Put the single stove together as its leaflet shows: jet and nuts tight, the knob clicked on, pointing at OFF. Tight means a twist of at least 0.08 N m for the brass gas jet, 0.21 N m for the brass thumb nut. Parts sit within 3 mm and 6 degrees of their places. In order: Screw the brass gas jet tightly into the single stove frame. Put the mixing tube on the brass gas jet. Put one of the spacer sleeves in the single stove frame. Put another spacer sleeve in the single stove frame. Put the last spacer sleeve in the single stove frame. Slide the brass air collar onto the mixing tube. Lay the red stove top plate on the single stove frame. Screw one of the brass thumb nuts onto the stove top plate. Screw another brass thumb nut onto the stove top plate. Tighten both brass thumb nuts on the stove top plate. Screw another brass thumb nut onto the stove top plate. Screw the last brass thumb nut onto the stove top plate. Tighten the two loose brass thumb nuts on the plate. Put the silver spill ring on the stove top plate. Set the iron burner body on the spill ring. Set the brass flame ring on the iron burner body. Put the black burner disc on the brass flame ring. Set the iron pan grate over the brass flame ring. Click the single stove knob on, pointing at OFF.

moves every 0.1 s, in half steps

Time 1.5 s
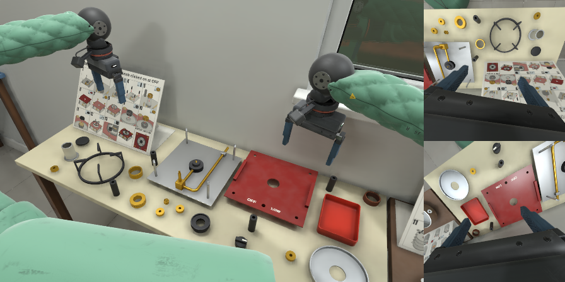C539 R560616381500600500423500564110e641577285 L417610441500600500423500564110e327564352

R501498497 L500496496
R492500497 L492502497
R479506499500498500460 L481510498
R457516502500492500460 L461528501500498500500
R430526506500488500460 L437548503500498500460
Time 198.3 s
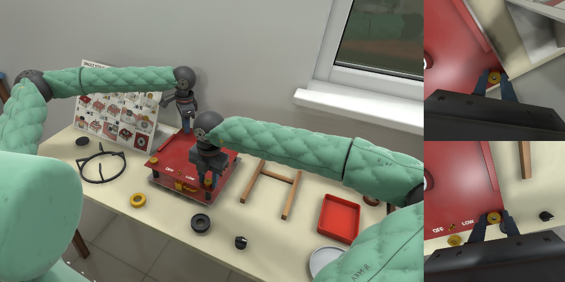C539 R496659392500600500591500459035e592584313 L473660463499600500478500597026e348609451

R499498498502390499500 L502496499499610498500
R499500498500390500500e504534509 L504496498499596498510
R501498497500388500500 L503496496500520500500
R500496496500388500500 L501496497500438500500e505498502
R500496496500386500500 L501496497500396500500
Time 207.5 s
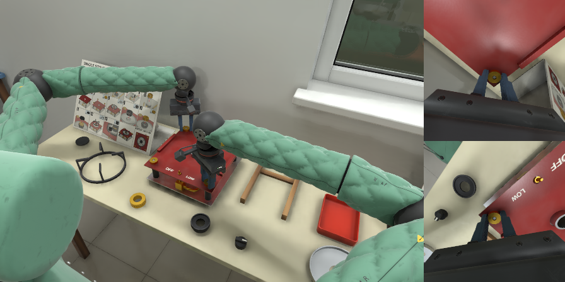C539 R496660393500600500453500588027e595600315 L473660463500600500400500499027e348608451

R501496497500610500500e496486502 L501496497500608500500e508506503
R501496497500608500500 L501496497500606500500
R503496496500608500500 L501496497500608500500
R502496495500606500500e495484503 L501496497500604500500e508506503
R502496495500608500500 L501496497500590500500
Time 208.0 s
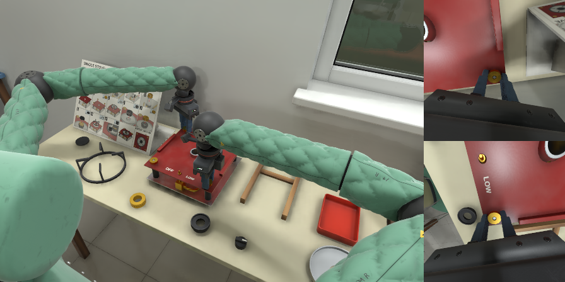C539 R496660393500600501548500588027e595595314 L473660463500600500442500581027e348609451

R502496495498608501500 L498496496500570500500
R502496495498606501500e493482503 L498496496500554500500
R500496496497606499500 L499496498502538499500
R500496496497608499500 L501496497502522499500
R500496496500610500500 L501496497500508500500
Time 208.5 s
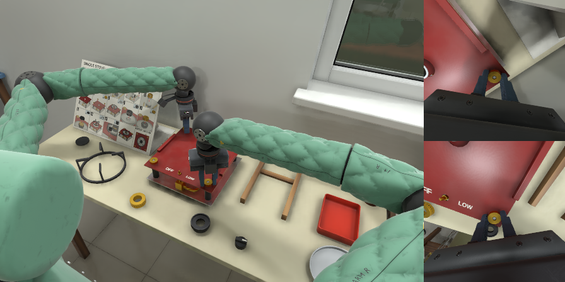C539 R496660393500600500600500507027e593589314 L473660463500600500482500598026e348610451

R500496496500608500500e494478501
R500496496500608500500
R501496497500608500500
R501496497500606500500e489480505
R503496496500590500500
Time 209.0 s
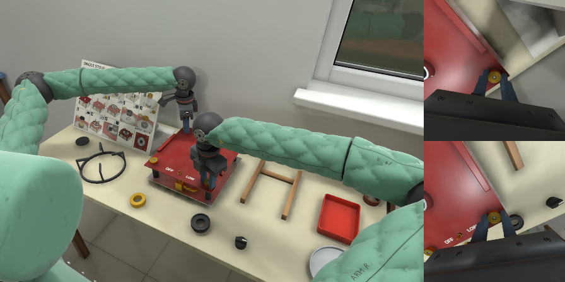C539 R496660392500600500563501422027e592582313 L473660463500600500483500598026e348610451

R503496496500572500500
R503496496500550500500
R503496496498538501500
R501496497497524499500
R500496496499510498500
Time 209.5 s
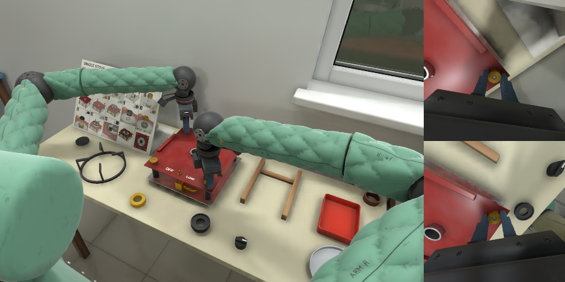C539 R496660393500600500524500403027e591579313 L473660463500600500483500598026e348610451

hold
hold
L501496497500518500500e508500503
L501496497500534500500
L499496498500528500500
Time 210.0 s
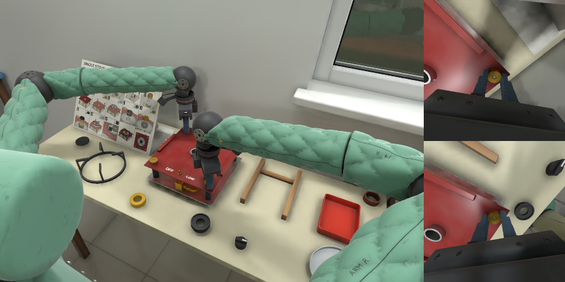C539 R496660393500600500523500403026e590578313 L474660463500600500494500600027e348610451

hold
hold
R501498497500500500500
hold
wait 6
R501498497500500500510 L499496498500502500510
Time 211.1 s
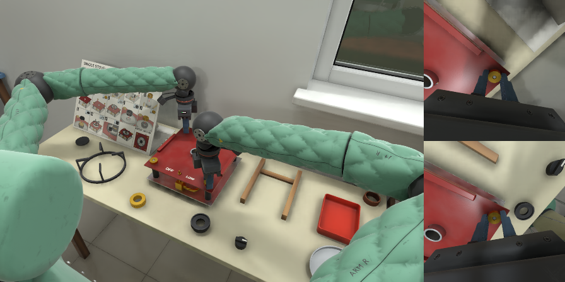C539 R496660393500600500523500403026e590578313 L473660463500600500498500600026e348610451

R501498497500500500509
hold
hold
R499496498
R498486496 L500488496
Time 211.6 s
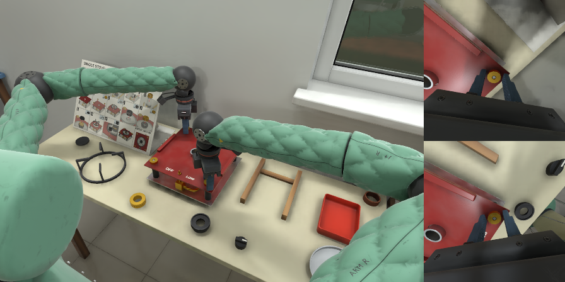C539 R496660393500600500523500403036e590578313 L473660464500600499499501600036e348610451

R500472496 L500474496
R522464485 L489462476
R553466471500502500500 L474458444502500499535
R583476455 L459466413
R603488445500504500484 L449478391e457498485
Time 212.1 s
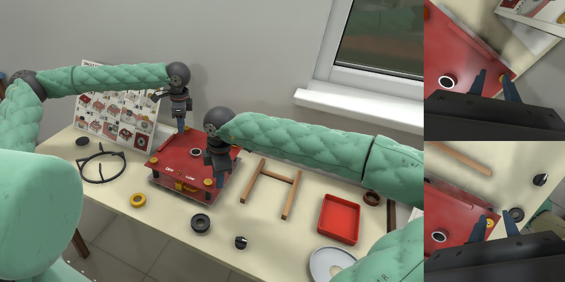C539 R506653387500600500522500402035e596576302 L468652453501600500499500600036e343609449

R610502442 L439492389e451500481
R611506446500502500500 L429498396e442504476
R609508445500502500500e539526395 L412502420e425512467
R611508444500504500500e534526394 L391504447e403518453
R612506443e530528393 L379504482
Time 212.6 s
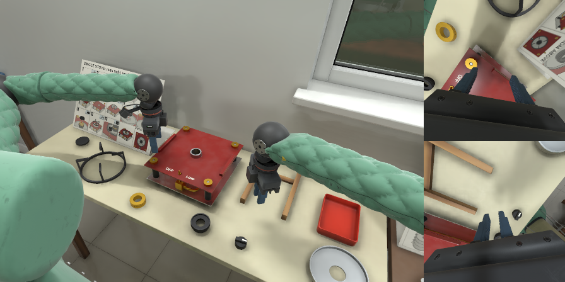C539 R536655373499600500519501402019e609582271 L447652430501600501499499600071e322610440

R612506443499502498500e524532396 L378506513
R612508443499502498500e519532398 L380506536
R612510443499504498500e514532403 L382508551499500503500
R605508446e509530412 L387506555
R596510451500504500500e505530425 L386506558
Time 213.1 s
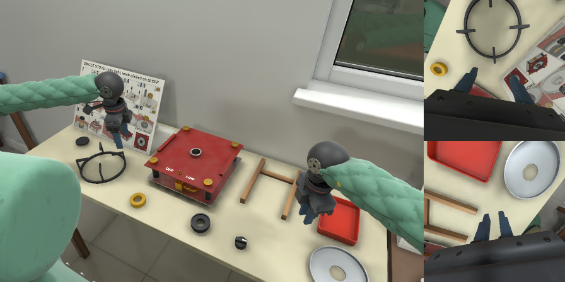C539 R563657360500600500517500401019e614590242 L419654438500600500499500600071e292617417

R576512460e501522442 L388506557
R561514469 L388506557
R543516478 L386508558
R525514486 L386508558
R508508494 L397508553e466512447
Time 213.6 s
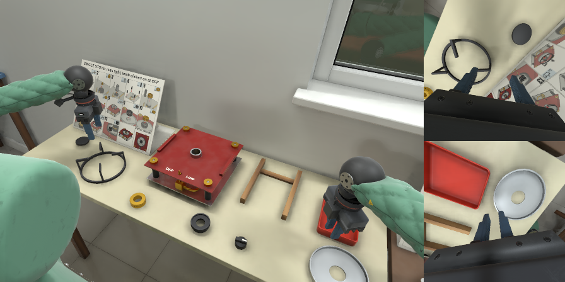C539 R580662351499600500516500401019e614595230 L385657455500600500499500600071e275622396

R503504496 L404508549501502502500e473512457
L423510538e480510467
L439512531
L457512522
L475512512
